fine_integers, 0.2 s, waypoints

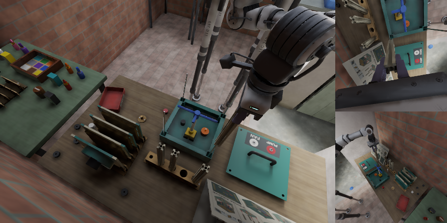R 767 110 385, 0 0 -100, -100 -1 0, 22. Base. Camera 1059 35 748, -50 -22 -84, -45 89 3
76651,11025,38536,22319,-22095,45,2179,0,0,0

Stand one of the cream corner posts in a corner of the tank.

76653,11028,33336,22294,-22083,54,1181,8,7,-1
